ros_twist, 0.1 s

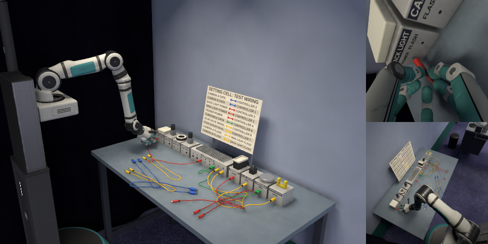R 667 -37 860, 72 26 -65, -69 40 -60, 20, tips 0 -19 146, 17 -6 146, 11 14 146, -11 15 146, -17 -5 146. Base. Camera -486 -1811 1748, 59 73 -34, 78 -63 0

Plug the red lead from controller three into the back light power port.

twist: {linear: {x: 0.000, y: 0.000, z: 0.000}, angular: {x: 0.00, y: 0.00, z: 0.00}}
gripper: {position: 0.032}
thumb: {thumb_x: 0.000, thumb_y: 0.000, thumb_z: 0.000}
index: {index_x: 0.000, index_y: 0.000, index_z: 0.000}
middle: {middle_x: 0.007, middle_y: 0.014, middle_z: -0.002}
ring: {ring_x: 0.000, ring_y: 0.000, ring_z: 0.000}
little: {little_x: 0.000, little_y: 0.000, little_z: 0.000}
cmd_vel: {linear: {x: 0.000, y: 0.000}, angular: {z: 0.00}}
